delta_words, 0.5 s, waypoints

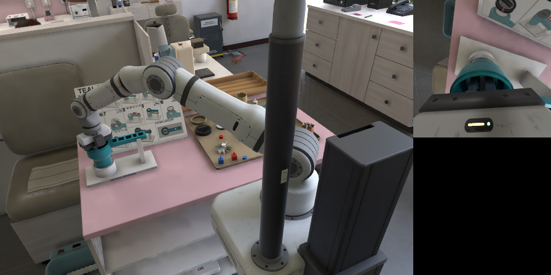R -446 695 930, 1 100 -1, 72 0 69, 11. Base. Camera 771, -4 56 83, 100 6 0

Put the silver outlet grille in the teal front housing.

R down 7 tipaway 0 open 10 B500500500
